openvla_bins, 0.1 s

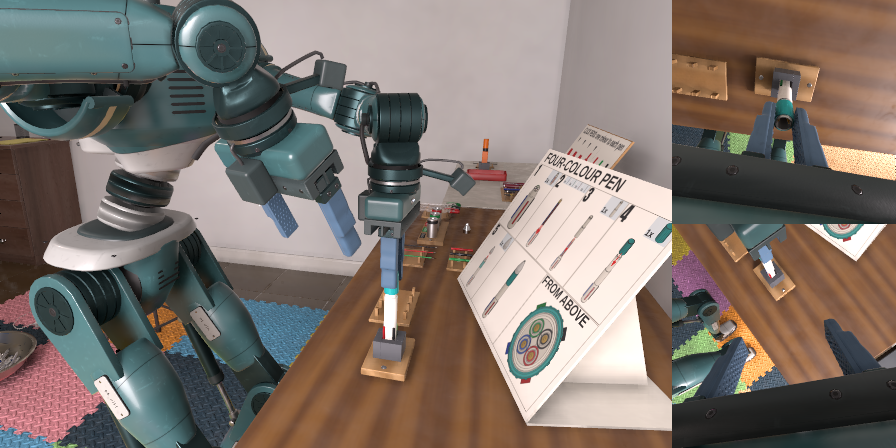R -21 8 485, 35 72 60, 74 18 -65, 80. L 77 69 642, 1 95 30, -36 28 -89, 19. Base. Camera 377, -1 -96 -28

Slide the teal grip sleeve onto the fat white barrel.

128 128 128 128 128 128 186 128 129 128 128 128 128 38 128 128 128
